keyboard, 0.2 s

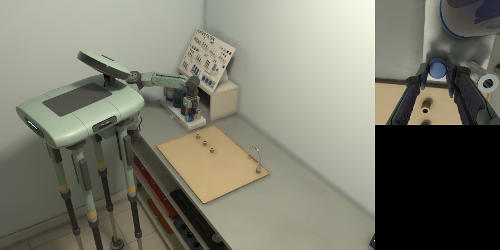R 14 1163 1760, -7 99 10, 81 0 58, 30. Base. Camera 1243, 0 57 82, 100 0 0

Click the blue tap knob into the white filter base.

> f7 x11
